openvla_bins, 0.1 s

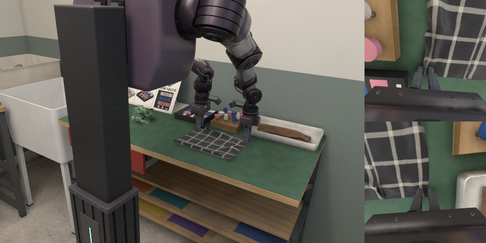R 289 79 1326, -2 92 38, 54 -31 78, 13. L 86 23 1449, -3 92 38, -55 30 -78, 12. Base. Camera 1404, 2 -92 -38

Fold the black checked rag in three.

128 128 127 129 128 127 20 128 128 127 128 128 127 21 128 128 128
